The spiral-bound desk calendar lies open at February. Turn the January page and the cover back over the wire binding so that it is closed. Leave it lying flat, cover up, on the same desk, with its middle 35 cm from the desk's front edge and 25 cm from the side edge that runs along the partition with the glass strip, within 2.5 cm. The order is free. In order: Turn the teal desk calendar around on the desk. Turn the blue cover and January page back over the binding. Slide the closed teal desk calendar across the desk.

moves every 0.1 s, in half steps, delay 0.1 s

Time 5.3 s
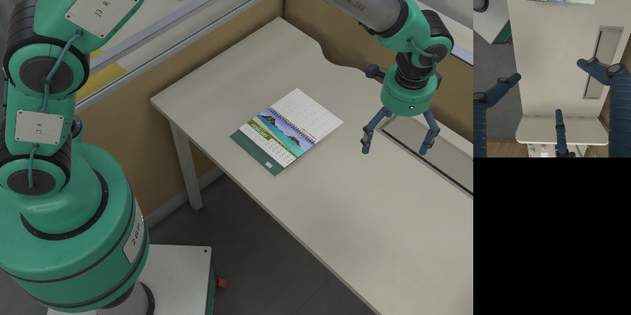C554 R570733422500600500509500600128e466587406

hold
R496504505
R487512514500498500500
R474526528500496500500
R463540545500496500500
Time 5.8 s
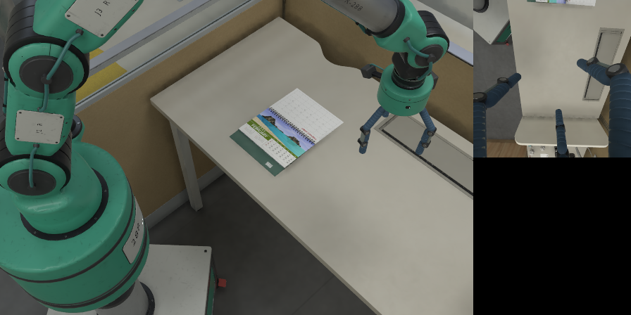C554 R568735424500600500508500600128e466587407

R453550558500494500500
R448556562500492500500
R443560564500492500500
R445560565500494500500
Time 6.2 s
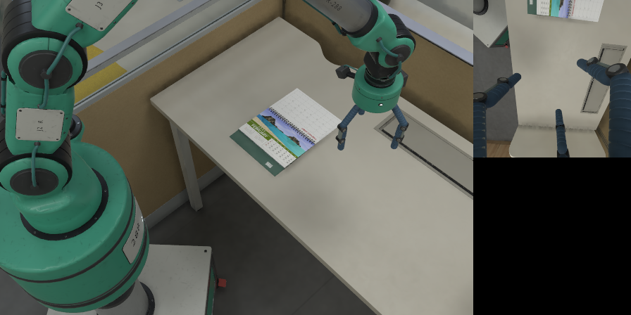C554 R557747436500600499503501600128e465588413

R442560566502494501500
R445560565502492501500
R443560564502492501500
R444560567502492501500
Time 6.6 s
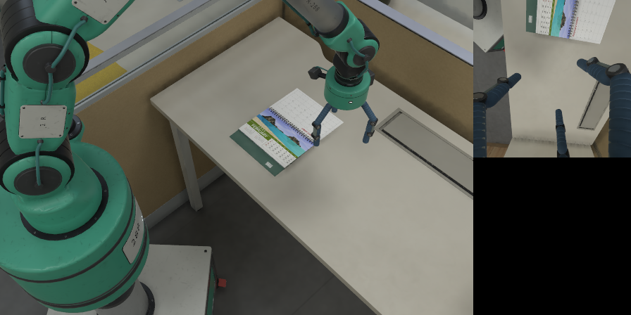C554 R545761451500600499497501600128e465591422

R443560564502492501500
R443560564500494500500
R445558565500494500500
R444560567502492501500
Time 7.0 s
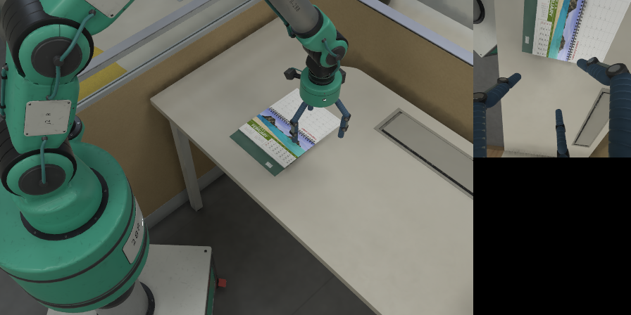C554 R532774466500600498492502600128e465596432

R445560565502492501500
R443560564502492501500
R447558564502494501500
R453552558502494501500
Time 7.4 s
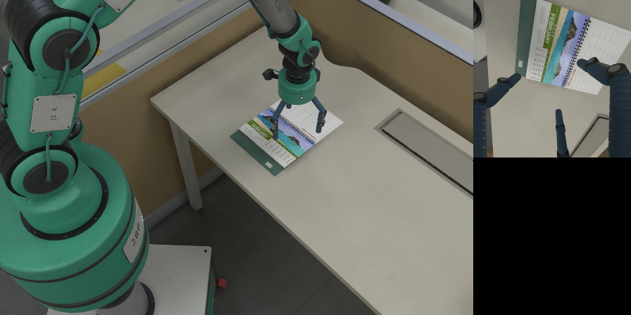C554 R520788480499600498486502599128e465603445

R460540546
R471528531502496501500
R486514516
hold
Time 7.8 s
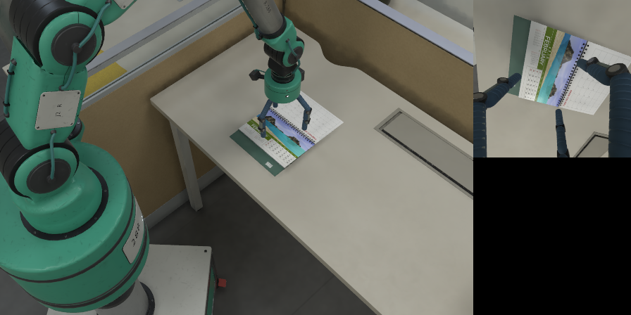C554 R512796489499600498483502598128e464609454

R500500500
R500500500502500501500
hold
hold
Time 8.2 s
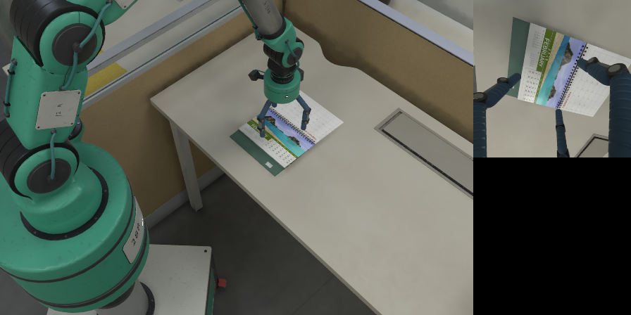C554 R512796489498600499483501598128e465610454

R501506498
R499518497
R499532497
R498544499
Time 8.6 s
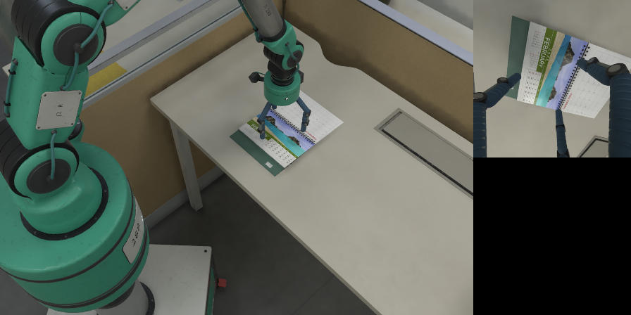C554 R512799489498600499483501598128e465611455

R496546498
R498536499
R499526497
R501518498
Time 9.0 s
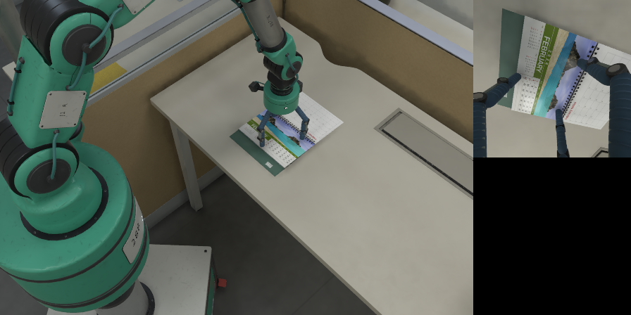C554 R512808489498600498483501598128e469618457

R497510497501506498500
R494510489500514500500
R486510476500528500500
R479510464500544500500
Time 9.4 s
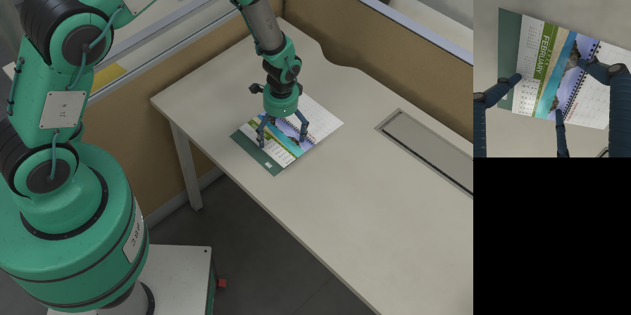C554 R511809488499600499489500599128e470618457

R474510456499554502500
R474508451499558502500
R472508450499560502500
R471508452499560502500
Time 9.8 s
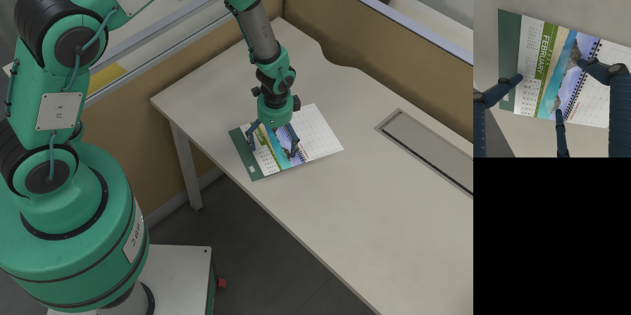C554 R507809478499600500529500596128e469616453

R471508452499558502500
R472508450499558502500
R472508450499560502500
R471508452499560502500
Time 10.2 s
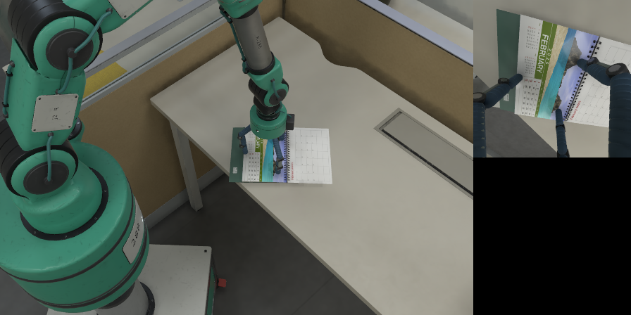C554 R501809469499600501567500574128e469613448

R472508450499560502500
R472508450499560502500
R471508452499558502500
R474508456499554502500
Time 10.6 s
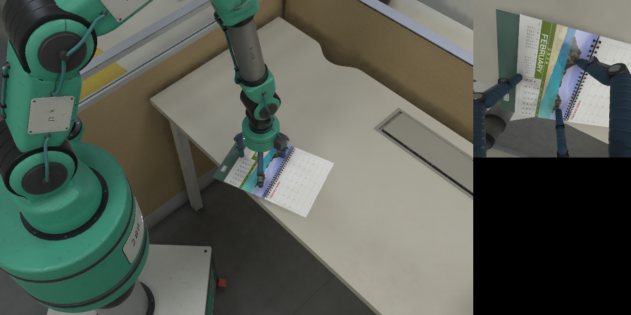C554 R496809459500600501592500538128e469611443

R477508463499544502500
R482508472499532502500
R488508484499518502500
hold
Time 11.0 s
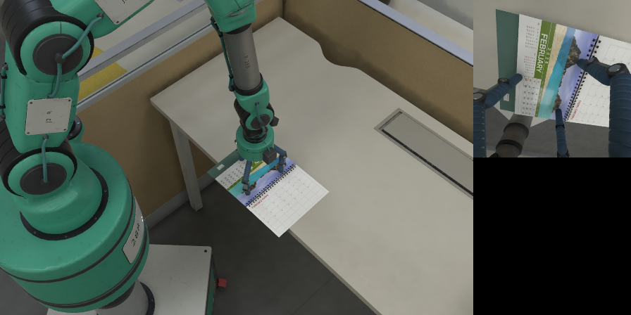C554 R492809452500600502599500510128e469610439

R495508496499502502500
hold
hold
R495498498
R495480496
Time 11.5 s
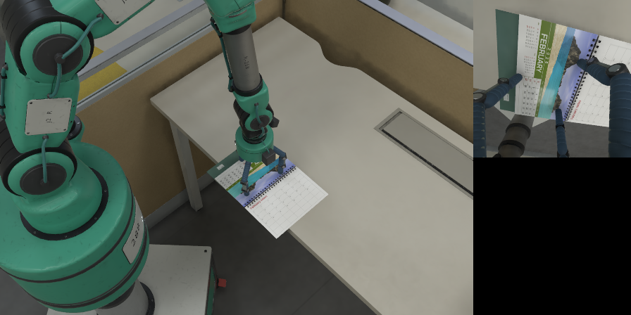C554 R492809452500600502600500509128e469610439

R499460482499500506500
R502448457501498513500
R502452431501496518500
R503462414499496522500
